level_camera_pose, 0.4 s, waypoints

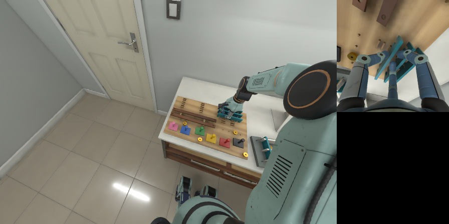R 376 620 379, 1 100 0, 32 -1 95, 22, tips 0 -19 147, 17 10 146, -16 9 146. Base. Head 19 58. Camera 1473, 0 84 54, 100 0 0
R594655345501600500532499595022t500500500i500500500m500500500 B500500500 E500500

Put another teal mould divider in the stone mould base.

R594656345500600501533499594019t500502500i498499500m502499500
